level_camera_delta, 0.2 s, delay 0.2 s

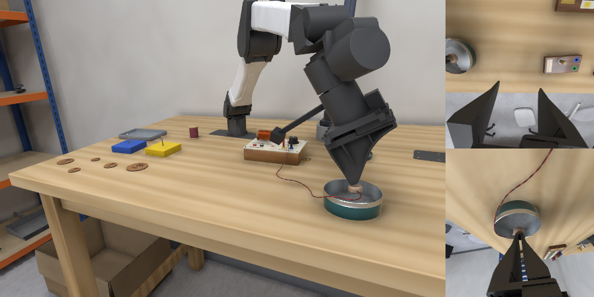R 200 204 429, 44 87 -23, 46 0 89, 6. L 335 145 313, 0 100 1, 78 1 -63, 75. Camera 1077, -2 31 95, 100 7 0

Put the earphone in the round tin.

R500523501500500500494 L500500500
